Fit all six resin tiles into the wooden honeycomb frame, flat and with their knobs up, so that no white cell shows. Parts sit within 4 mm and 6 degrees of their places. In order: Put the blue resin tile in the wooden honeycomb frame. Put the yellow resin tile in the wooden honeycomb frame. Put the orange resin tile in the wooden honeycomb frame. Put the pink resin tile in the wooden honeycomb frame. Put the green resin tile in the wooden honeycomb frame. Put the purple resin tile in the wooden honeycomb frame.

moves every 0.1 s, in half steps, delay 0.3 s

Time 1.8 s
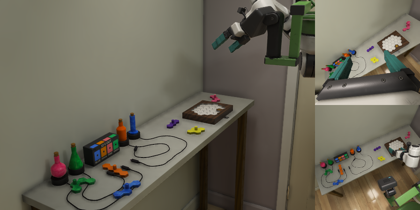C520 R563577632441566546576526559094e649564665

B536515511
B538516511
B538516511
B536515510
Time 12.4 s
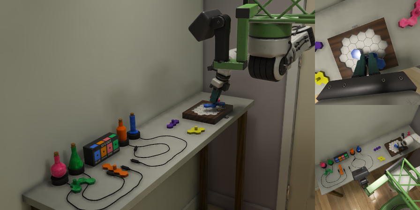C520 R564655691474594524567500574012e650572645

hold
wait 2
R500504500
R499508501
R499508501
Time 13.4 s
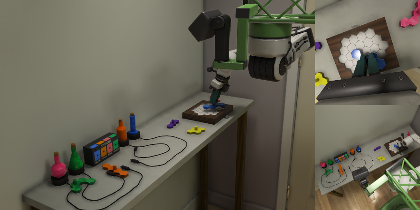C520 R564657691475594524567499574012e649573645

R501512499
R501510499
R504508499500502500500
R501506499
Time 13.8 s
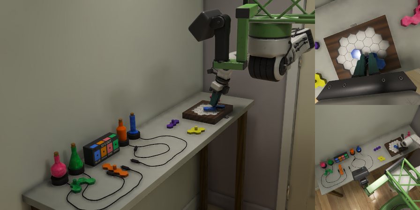C520 R564660691475594524567500574012e649575646

hold
hold
R500502500500500500510
R500502500500500500507
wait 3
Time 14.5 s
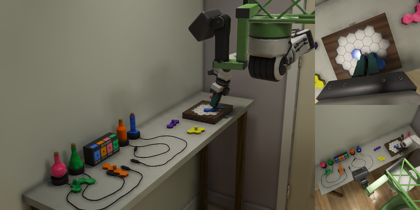C520 R564661691475594524568500574012e649576646

hold
R501490499500500500527
R500474497
R491466478
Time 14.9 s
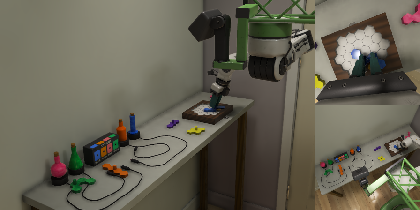C520 R564661691475594524568500574019e649576646

R476470446
R464482417499500499500
R458496401
R457504397
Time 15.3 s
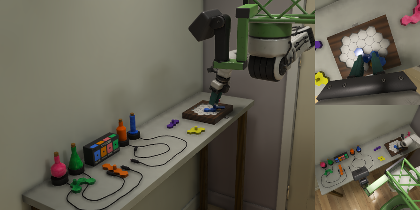C520 R563656687475594524568500574030e650573645

R455506395499502499500
R455506395
R454506394497500500500
R458506398497500500500
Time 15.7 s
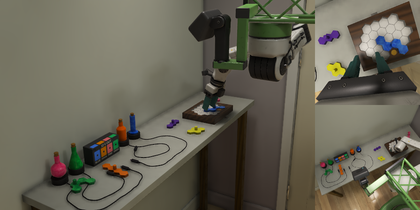C520 R553656664476594524568499573046e643569649

R461508401
R467510417499502499500
R477510443
R486508469
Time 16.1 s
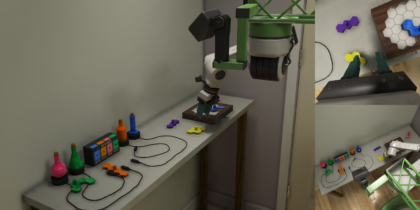C520 R544657645476594523568500573046e634572654

R494506487
hold
hold
hold
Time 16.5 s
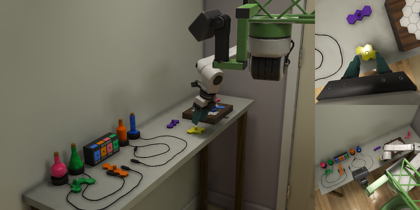C520 R540659635477595523569500573046e623577659

hold
R494510505499500499482
R488520511
R485528513500500500500
R488528511
R491524508500500500483
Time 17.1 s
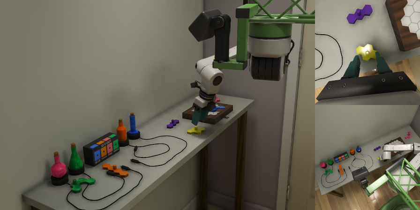C520 R539660635477595522569500572046e622578659

R496520504
hold
R500504500
hold
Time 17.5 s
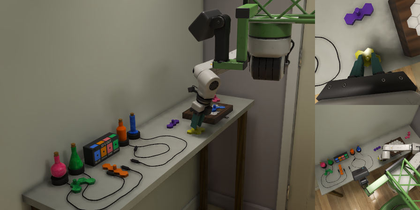C520 R537666637477595522569500572020e620582660

R500500500500500500480
hold
hold
hold
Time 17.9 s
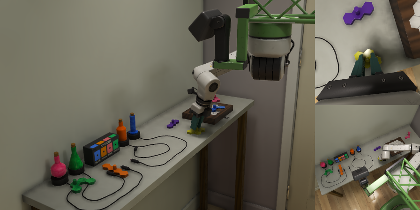C520 R537667638477595522569500572020e619584660

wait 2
R500484500
R501466501
R502448506
R508438515
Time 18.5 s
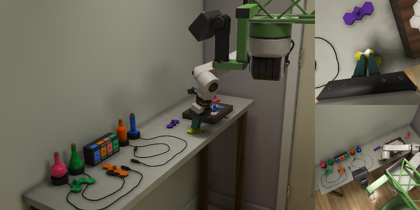C520 R536667638477595522569500572012e619584660

R522444537500496500500
R536458562500494500500
R545478581500494500500
R550492589500494500500e574476463
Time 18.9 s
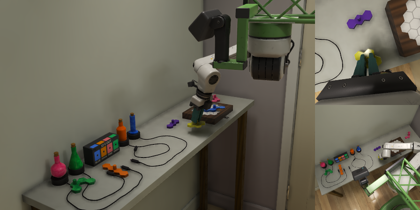C520 R537658639477595522569500572012e622576659

R553500592501494501500e569484463
R553500592501494501500e560494465
R549500585500494500500
R544502576500494500500
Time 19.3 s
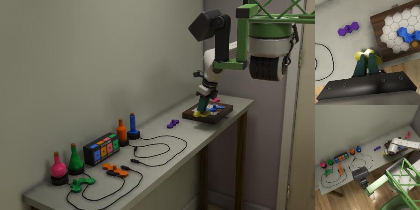C520 R548652657476595521565500576012e640568650

R532506557
R522510537
R510506518501498499500
R504502504
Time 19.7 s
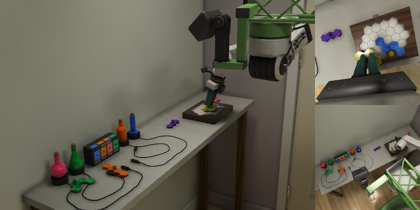C520 R557652672475595520562500578012e647568646

R500500500
hold
hold
R499508499
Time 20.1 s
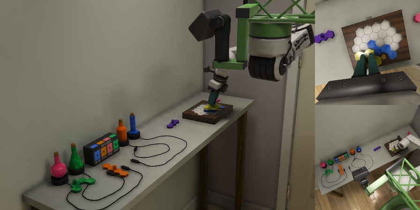C520 R560654677475595520561499579012e649570645

R497516500
R497520500
R500520500
R500518500
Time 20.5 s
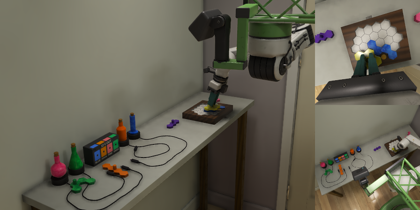C520 R559655677475595520561499579012e649570645

R500514500
R499512499
R501510499
R501510499
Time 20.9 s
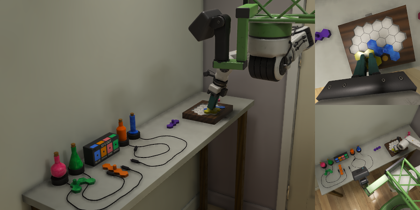C520 R559659677475595520561499579012e648573646

R501508499499498501500
R500506500
R500502500500500500500
R500502500
